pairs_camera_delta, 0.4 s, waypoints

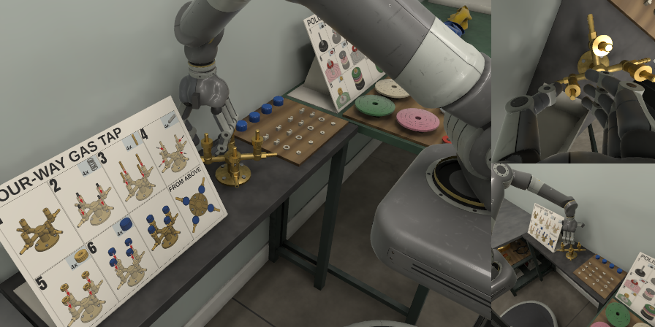R -94 -59 1079, 1 80 60, 98 12 -17, 39, tips 0 -32 176, 30 29 178, 0 30 178, -30 29 178. Base. Camera 727, 0 -79 -61

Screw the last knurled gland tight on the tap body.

position x=+0 y=+0 z=-1 rotation rx=+0.3 ry=-17.1 rz=-13.0 grip=-15 thumb thumb_x=+0 thumb_y=+11 thumb_z=+0 index index_x=+0 index_y=-10 index_z=+0 middle middle_x=+0 middle_y=-12 middle_z=+0 ring ring_x=+0 ring_y=-10 ring_z=+0 | base forward=+0 left=+0 turn_left=+0.0
